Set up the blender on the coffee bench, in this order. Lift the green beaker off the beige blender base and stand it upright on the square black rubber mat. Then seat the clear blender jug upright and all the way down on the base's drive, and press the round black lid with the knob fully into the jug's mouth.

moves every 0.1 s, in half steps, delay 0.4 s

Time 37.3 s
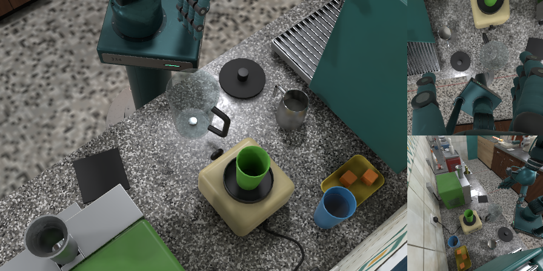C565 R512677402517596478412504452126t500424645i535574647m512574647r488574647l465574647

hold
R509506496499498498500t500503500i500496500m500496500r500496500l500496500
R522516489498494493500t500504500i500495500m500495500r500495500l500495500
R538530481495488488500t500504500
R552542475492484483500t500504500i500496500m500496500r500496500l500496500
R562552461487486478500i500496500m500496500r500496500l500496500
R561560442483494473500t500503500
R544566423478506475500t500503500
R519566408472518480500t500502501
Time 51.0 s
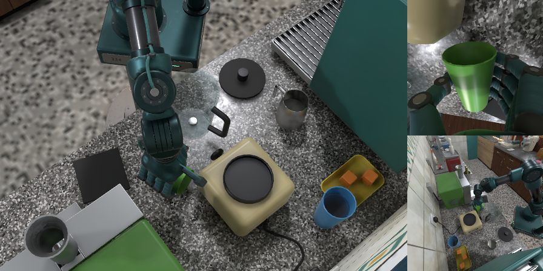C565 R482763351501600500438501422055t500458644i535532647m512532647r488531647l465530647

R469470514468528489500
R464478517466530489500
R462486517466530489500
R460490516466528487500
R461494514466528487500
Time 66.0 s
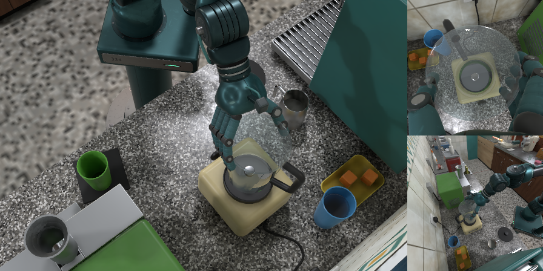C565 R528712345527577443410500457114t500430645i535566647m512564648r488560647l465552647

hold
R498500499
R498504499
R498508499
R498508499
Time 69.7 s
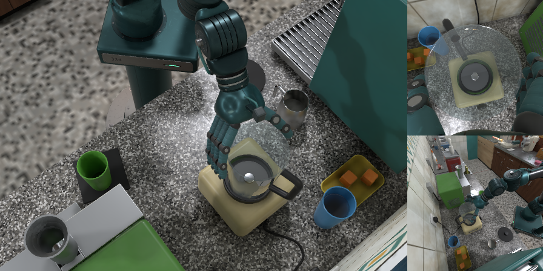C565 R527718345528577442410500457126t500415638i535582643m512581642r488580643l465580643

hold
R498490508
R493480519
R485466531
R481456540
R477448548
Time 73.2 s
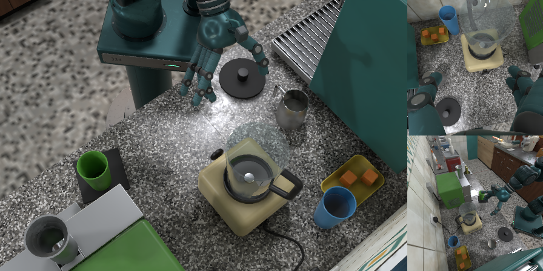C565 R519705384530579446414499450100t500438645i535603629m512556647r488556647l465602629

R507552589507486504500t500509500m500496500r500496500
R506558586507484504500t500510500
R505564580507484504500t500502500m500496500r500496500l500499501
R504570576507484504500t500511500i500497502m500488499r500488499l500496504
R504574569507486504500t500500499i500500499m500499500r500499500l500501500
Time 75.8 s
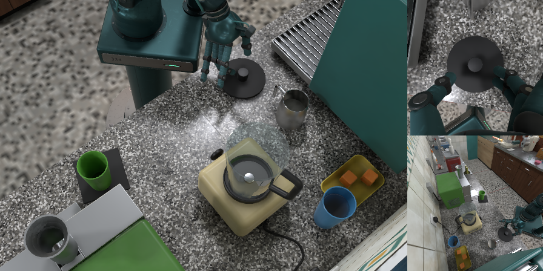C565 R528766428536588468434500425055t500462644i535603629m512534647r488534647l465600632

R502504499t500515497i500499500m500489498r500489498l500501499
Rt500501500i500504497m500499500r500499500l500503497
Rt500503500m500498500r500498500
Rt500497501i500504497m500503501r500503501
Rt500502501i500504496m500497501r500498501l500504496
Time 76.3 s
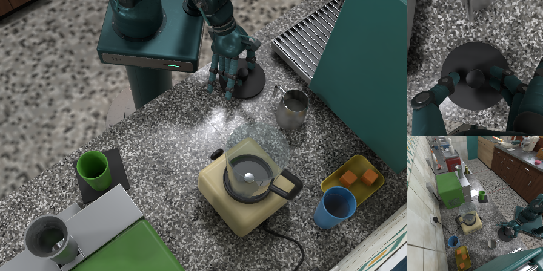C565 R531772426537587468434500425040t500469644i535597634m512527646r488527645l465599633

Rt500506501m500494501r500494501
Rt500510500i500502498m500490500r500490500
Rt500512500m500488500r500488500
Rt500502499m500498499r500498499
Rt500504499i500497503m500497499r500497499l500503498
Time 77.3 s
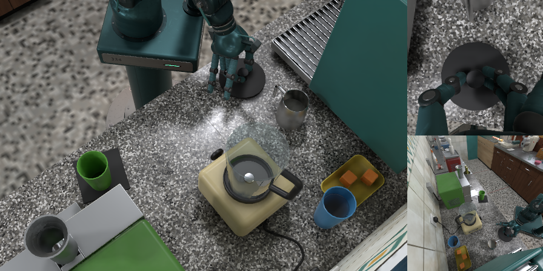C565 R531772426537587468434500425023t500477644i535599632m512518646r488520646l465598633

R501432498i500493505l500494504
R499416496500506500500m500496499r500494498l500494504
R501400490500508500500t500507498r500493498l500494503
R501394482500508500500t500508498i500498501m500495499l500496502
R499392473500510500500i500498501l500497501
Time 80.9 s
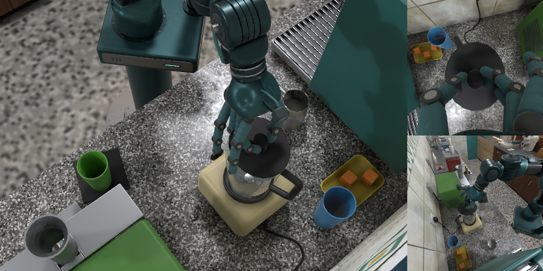C565 R529700342522587457410500456019t500479644i535578645m512516646r488518646l465578645

R500510500
R500510500
R500512500
R500514500
R500498500
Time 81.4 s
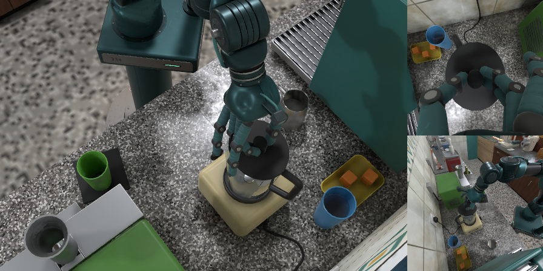C565 R529703342522587457410500456019t500480644i535578645m512516646r488518646l465578645

R500498500
hold
hold
hold
hold
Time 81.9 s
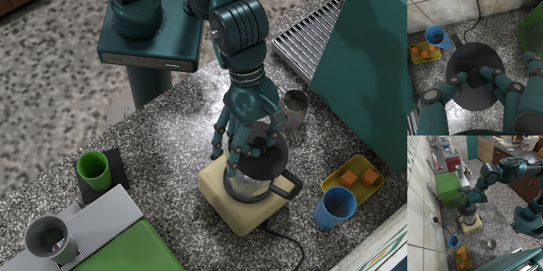C565 R529703342522587457410500456019t500480644i535578645m512515645r488518646l465578645

R500504500
R500506500
hold
hold
R500502500t500508497m500495499r500493498
R500498500
R500498500
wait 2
Rt500504499m500497499r500496499
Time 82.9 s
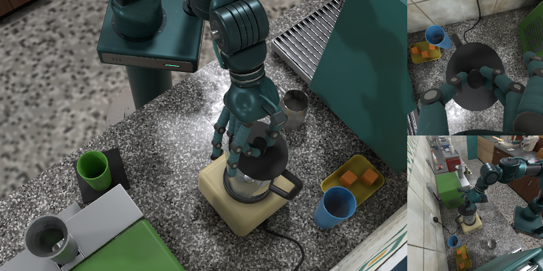C565 R529703342522587457410500456019t500480644i535578645m512515645r488518646l465578645

Rt500499500m500499500r500499500
Rm500501500r500501500
Rt500499500
Rt500499500m500502500r500501500
Rr500502500
Rt500495500i500502499m500505500r500505500l500502499
Rt500490500i500512494m500511500r500509500l500512494
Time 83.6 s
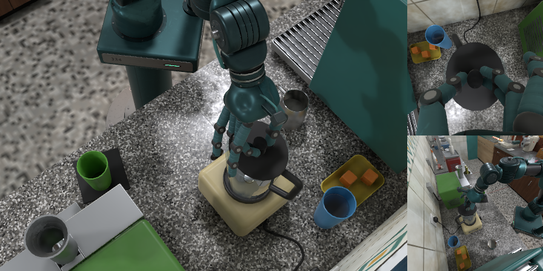C565 R529703342522587457410500456023t500478644i535578645m512517646r488519646l465578645

Rt500486500i500517491m500514501r500511500l500517491
Rt500489500i500516490m500512500r500510500l500516490
Rt500493500i500512491m500508500l500512491
Ri500505496m500504500l500508493
Rl500509492
hold
R499494504i500504497
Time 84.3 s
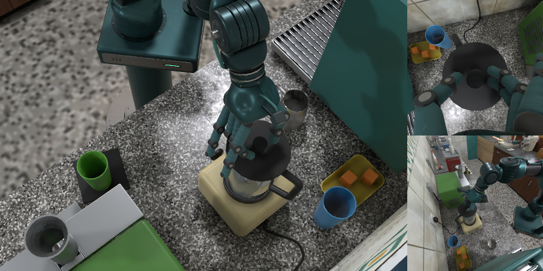C565 R529703342522587457410500456047t500466644i535595636m512531646r488532646l465595636

R495482509i500504496l500504496
R491468518i500504496l500504496
R486456527
R482448537l500504496
R480442544
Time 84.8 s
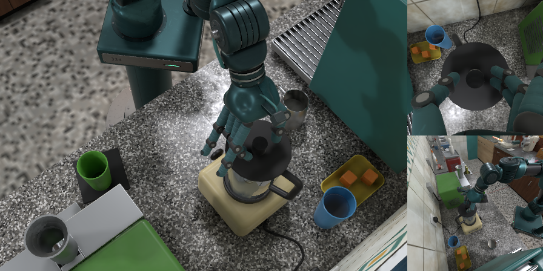C565 R529702342522587457410500456050t500465644i535599633m512533646r488533646l465600632

R479446546
R480454542
R482464535l500504496
R486472527
R491482518
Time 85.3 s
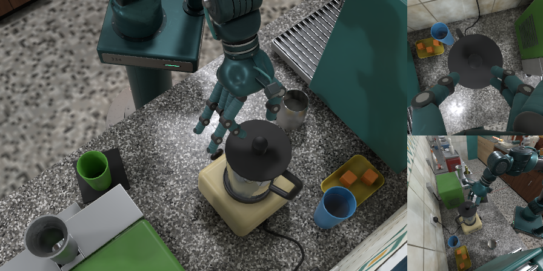C565 R525689351522587456410500456050t500465644i535602629m512533646r488533646l465599632

R496492507l500504496
R499498502
hold
Rl500504496
hold
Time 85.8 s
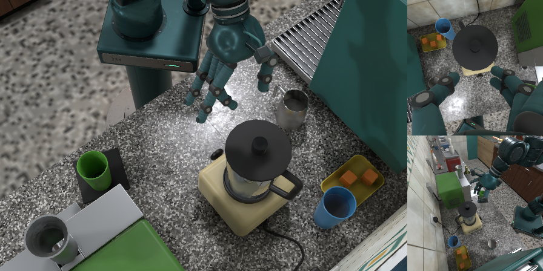C565 R521682359522587457410500456050t500465644i535602629m512533646r488533646l465599633

hold
hold
Rl500504496
hold
hold
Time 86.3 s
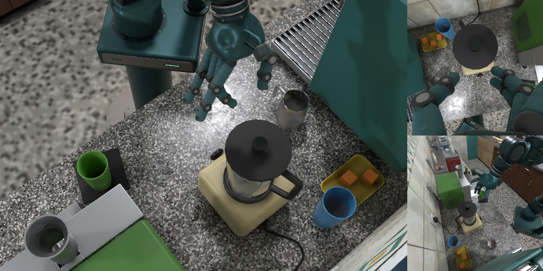C565 R521682359522587457410500456050t500465644i535602629m512533646r488533646l465598633

hold
Rl500504496
hold
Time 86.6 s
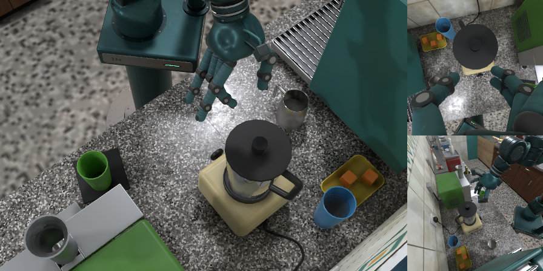C565 R521682359522587457410500456050t500465644i535602629m512533646r488533646l465598633

hold
hold
Rl500504496
hold
hold
hold
hold
Rl500504496
hold
hold
hold
Rl500504497
hold
hold
Rl500504496
Rl500504497
done
